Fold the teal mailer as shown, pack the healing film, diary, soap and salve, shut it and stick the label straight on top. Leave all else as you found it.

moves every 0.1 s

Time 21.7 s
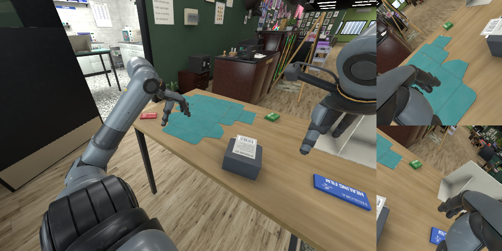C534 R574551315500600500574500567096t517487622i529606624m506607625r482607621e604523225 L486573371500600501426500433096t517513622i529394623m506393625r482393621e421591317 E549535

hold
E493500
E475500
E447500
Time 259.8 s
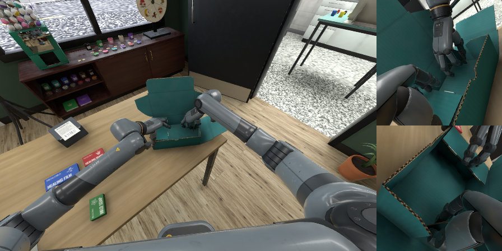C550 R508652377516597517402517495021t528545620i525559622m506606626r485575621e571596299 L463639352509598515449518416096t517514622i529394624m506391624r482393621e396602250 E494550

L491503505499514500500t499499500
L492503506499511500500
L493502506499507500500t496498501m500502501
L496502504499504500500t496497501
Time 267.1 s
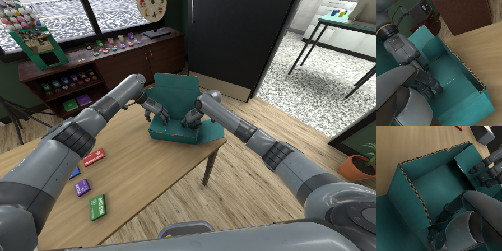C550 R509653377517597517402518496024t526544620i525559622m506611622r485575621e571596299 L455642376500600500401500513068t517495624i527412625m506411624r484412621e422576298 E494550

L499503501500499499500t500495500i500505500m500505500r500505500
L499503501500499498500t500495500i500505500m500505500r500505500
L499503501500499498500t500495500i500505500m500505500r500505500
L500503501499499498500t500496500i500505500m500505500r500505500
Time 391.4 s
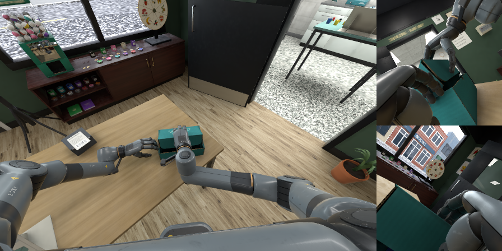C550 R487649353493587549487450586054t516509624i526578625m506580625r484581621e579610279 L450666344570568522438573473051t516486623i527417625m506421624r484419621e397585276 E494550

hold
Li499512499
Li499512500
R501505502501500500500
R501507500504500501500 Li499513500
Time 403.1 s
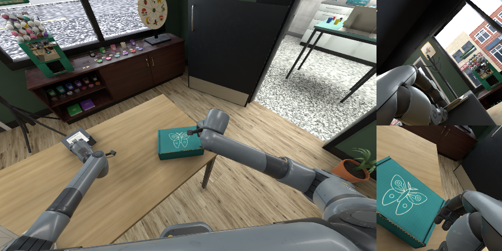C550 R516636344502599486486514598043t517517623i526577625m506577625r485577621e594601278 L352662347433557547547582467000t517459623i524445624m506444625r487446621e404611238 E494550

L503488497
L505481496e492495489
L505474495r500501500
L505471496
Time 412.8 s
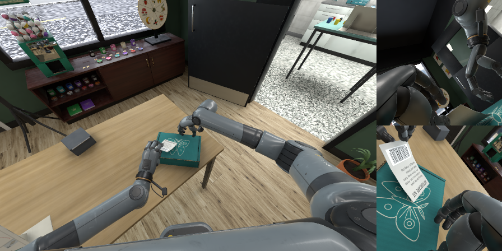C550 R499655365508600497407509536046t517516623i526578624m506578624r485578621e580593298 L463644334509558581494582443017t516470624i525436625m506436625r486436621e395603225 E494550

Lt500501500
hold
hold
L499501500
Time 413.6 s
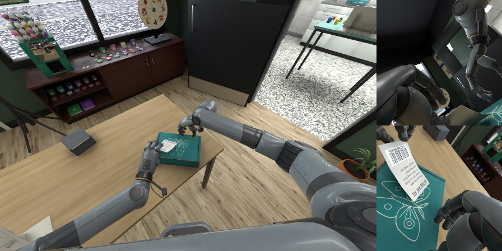C550 R499655365508600497407509536046t517516623i526578624m506578624r485578621e580593297 L463645334509558581494582443018t516471623i525436625m506436625r486436621e395603225 E494550

L501501502t501499500
L502503503
L502503504
L502503504
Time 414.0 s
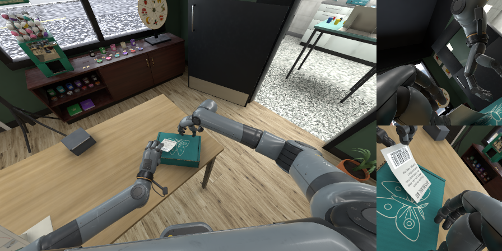C550 R499655365508600497407509536046t517516623i526578624m506578624r485578621e580593297 L464646335509558581494582443018t517470623i525436625m506436625r486436621e395604225 E494550

L501504504
L501503503
L501501502
Lt499500501
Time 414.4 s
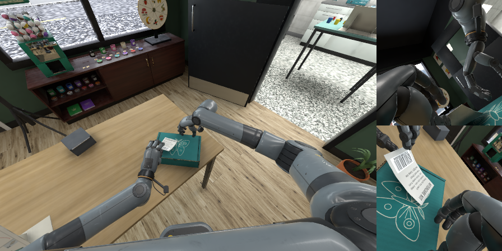C550 R499655365508600497407509536046t517516623i526578624m506578624r485578621e580593297 L464647336509557581494582443017t517470623i525436625m506436625r486436621e396605227 E494550

hold
hold
hold
Lt500494499i500504500m500503500r500503500
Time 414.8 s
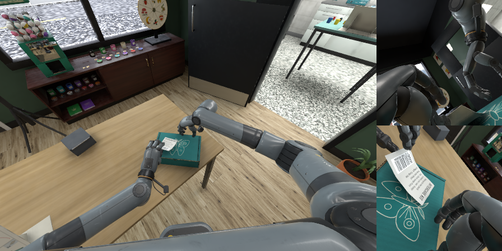C550 R499655365508600497407509536046t517516623i526578624m506578624r485578621e580593297 L464647336509558581494582443018t516470624i525436625m506436625r486436621e396605227 E494550

Lt500492499i499506500m500505500r500505500
Lt500493499i499506500m500505500r500505500
Lt500495500i499506500m500505500r500505500
Lt500496500i499506500m500505500r500505500
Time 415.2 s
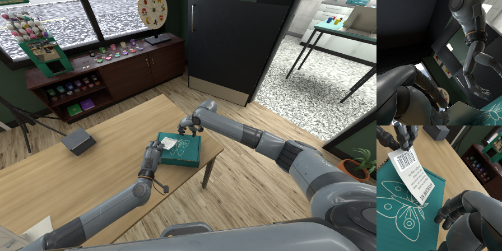C550 R499655365508600497407509536046t517516623i526578624m506578624r485578621e580593297 L464647336509558581494582443003t516462624i524443625m506442625r486441621e396605227 E494550

Lt500496500i499506499m500505500r500505500
Lt500496500m500505500r500506500
Lt501497499m500500499r501507500
Lt501493497i500504498m500500499
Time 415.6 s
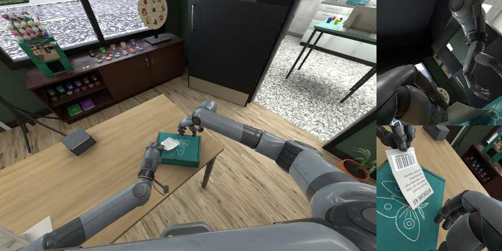C550 R499655365508600497407509536046t517516623i526578624m506578624r485578621e580593297 L464647336509558581494582443000t516460624i524447625m506447625r487449621e396605227 E494550

Lt501492497
Li500505498m500502499r500502499
hold
Lr500501500
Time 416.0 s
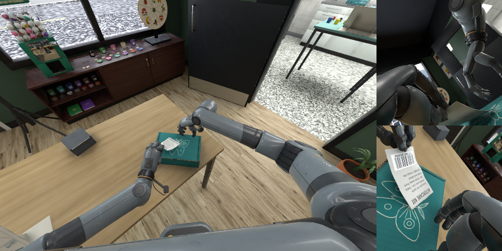C550 R499655365508600497407509536046t517516623i526578624m506578624r485578621e580593297 L464647336509558581494582443000t516459623i524447624m506446624r487452621e396605227 E494550

R501499500 L501500500
R502495499 L505500499500498500500
R503490499 L509500499500495500500
R506484498 L515500498500492500500
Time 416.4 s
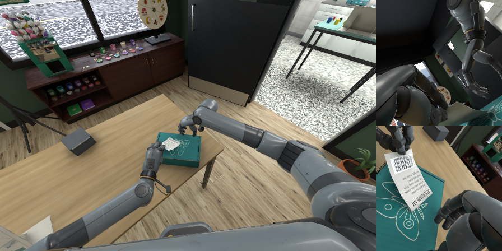C550 R500653365508600497407509536046t517516623i526578624m506578624r485578621e581592297 L466647336506558582496582443000t516459623i524448624m506446624r487453621e399607226 E494550

R508481495 L519499498500489500500
R510484489500501500500 L522499498500487500500
R510489484e518495492 L523500498501487500500
R510494480500502500500 L522502498500488500500
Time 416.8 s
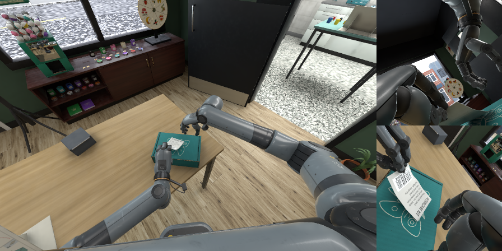C550 R504647361508600497408509537046t517516623i526578624m506578624r485578621e588591295 L474647335491557582506582443000t516459623i524448624m506446624r487453621e412616226 E494550

R509497478 L520503499500489500500
R507499481499502500500 L519505499500490500500
R505498488 L518505499500491500500e530510507
R502499494 L517506500500491500500e528508508
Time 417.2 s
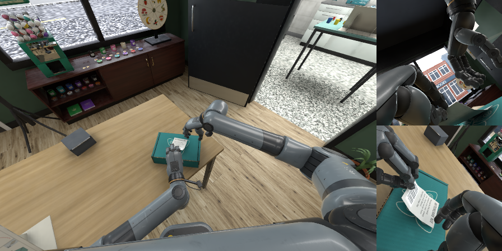C550 R507645354508600497409508540046t517516623i526578624m506578624r485578621e594591290 L482650335479557579515582445000t516459623i524448624m506446624r487453621e426621228 E494550

L515506500500492500500
L512504500500494500500
L509503499500496500500
L504501499500497500500
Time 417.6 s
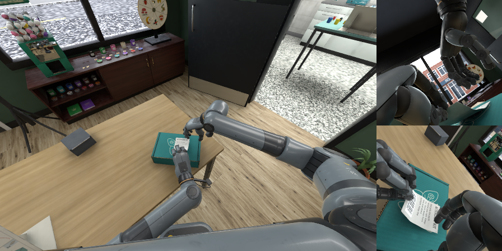C550 R507645353508600496409509540046t517516623i526578624m506578624r485578621e594591290 L487652334471557577520582447000t516459623i524448624m506446624r487453621e436623230 E494550

L501500500
hold
hold
R496504500
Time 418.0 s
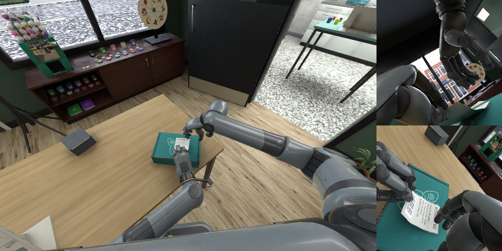C550 R507645353508600496409509540046t517516623i526578624m506578624r485578621e594591290 L488652334470557576521582447000t516459623i524448624m506446624r487453621e437623230 E494550

R492508500
R487512501
R484515501
R486517501
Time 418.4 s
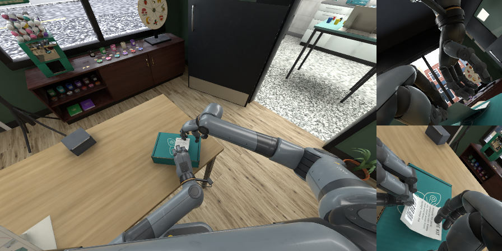C550 R502650353508600496409509540046t517516623i526578624m506578624r485578621e590593291 L488652334470557576521582447000t516459623i524448624m506446624r487453621e437623230 E494550

R490516501
R493516499
R496515499
R498511500
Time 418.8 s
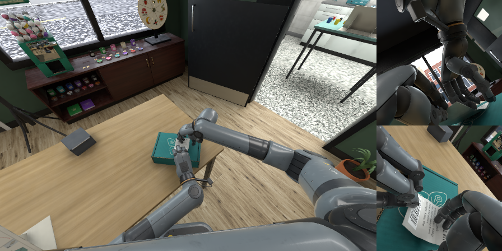C550 R498657353508600496409509540045t517516623i526578624m506577624r485578621e586596291 L488652334470557576521582447000t516459623i524448624m506446624r487453621e437623230 E494550

R500509500
Ri500500501
Ri500501501
R502507499i500502501m500503501
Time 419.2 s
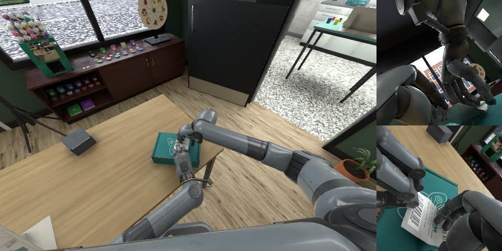C550 R498658354507600497408507540043t517516623i526576624m506576624r485578621e585597292 L488652335470557576521582447000t516459623i524448624m506446624r487453621e437623231 E494550

Rm500503502
Ri500503501m500504502 Lt502495499i500503500m500501500
hold
Ri500504501 Li500503499
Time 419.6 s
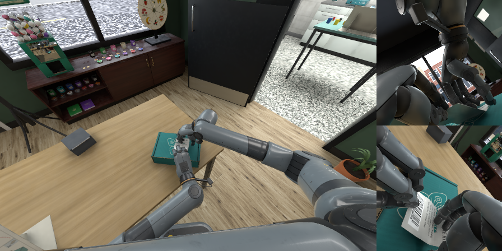C550 R498658354507600498408507540043t517516623i526576625m506576624r485578621e585597292 L488652335470557576521582447000t516458623i524448625m506446625r487453621e437623231 E494550

Rm500505501 L500501502t501497499
Li500502499
Ri500505500
hold
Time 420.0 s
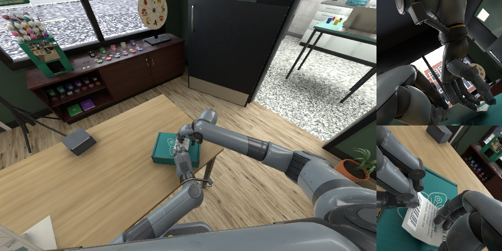C550 R498658354506600498408507540044t517516623i526576625m506577624r485578621e585597292 L488652335470557576521582447000t516459623i524448625m506446625r487453621e437623231 E494550

hold
Rm500505502 Lt501498500i500501500
Ri500505501 Lt500499500i500501500m500500501
Lt500501500i500499500m500499500r500499500
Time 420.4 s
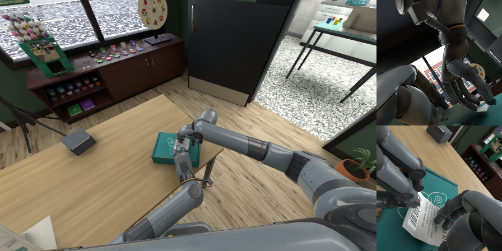C550 R498658354507600498408507540044t517516623i526577625m506577624r485578621e585597292 L488652335470557576521582447000t516459624i524447625m506446625r487453621e437623231 E494550

Lt500502500i500498500m500498500r500498500
Ri500505500 Lt500503500i500497500m500497500r500497500
Rm500505502 Lt500504500i500497500m500496500r500496500
Ri501506500 Lt501510500i501491500m500492500r499486501
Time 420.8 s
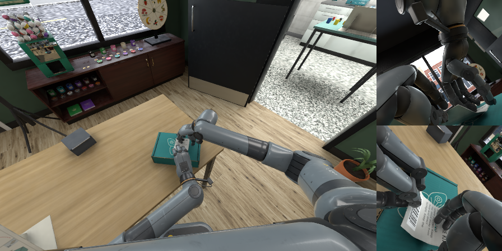C550 R498658354507600498408507540045t517516623i526578625m506577624r485578621e585597292 L488652335470557576521582447001t516462624i524445625m506443625r487450621e437623231 E494550

Lt501511500m500494500r499489500
Lt502509499
Lt502506499r500496500
Ri500503501
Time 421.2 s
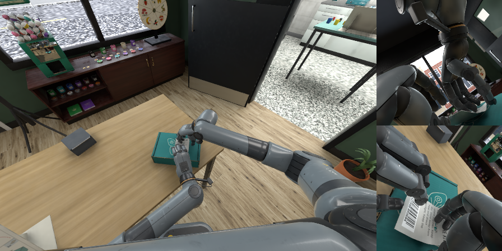C550 R498658354507600498408507540045t517516623i526579625m506577624r485578621e586597291 L488652335470557576521582447019t516472623i525437625m506437625r486438621e437623231 E494550

Lt502501500
Rm500506502
Rm500506502 Lt502499501
Ri500503500 L501501499t502498501
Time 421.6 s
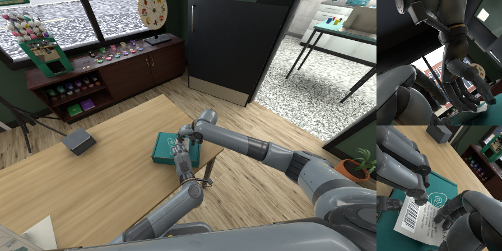C550 R498658354507600498408507540045t517516623i526578625m506577625r485578621e586597292 L488652335470557576521582447020t517473623i525437625m506437625r486437621e437623231 E494550

Ri500502500 L501501497t502497501
L503501494
L504500490t499498500
L505499487
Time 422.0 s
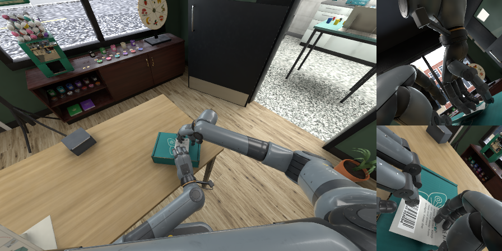C550 R498658354507600498408507540045t517516623i526579625m506577625r485578621e585597291 L489652332470557576521582447017t518470624i525437625m506437625r486437621e437623229 E494550

Rm500507502 L506499484
Ri500501500 L505499484
L504498487
L503499492
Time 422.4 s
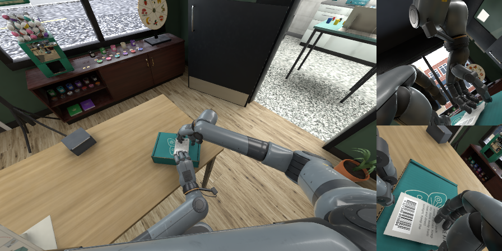C550 R498658354507600498408507540046t517516623i526579625m506577625r485578621e585597292 L491651325470557576521582447017t517470624i525437625m506437625r486437621e437623225 E494550

hold
hold
Ri500499500
hold
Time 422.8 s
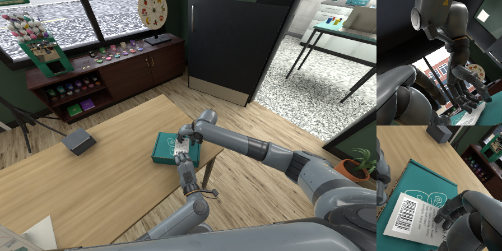C550 R498658354507600498408507540045t517516623i526579625m506577625r485578621e585597291 L492651324470557576521582447017t517470624i525437625m506437625r486437621e437623224 E494550

hold
hold
L500501502
Rm500508502
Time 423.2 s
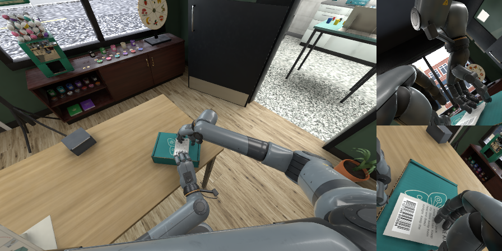C550 R498658354507600498408507540045t517516623i526578625m506577625r485578621e585597291 L492651324470557576521582447017t517470624i525437625m506437625r486437621e438623224 E494550

hold
Ri500499500
hold
Ri500498500 L498500502t500502500i500498500m500498500r500498500
R501505498 L493496501t500507500i501492500m500492500r499492500
R500501495498501498500 L486491501500501500500t500513500i501487500m500487500r499491500e484497497
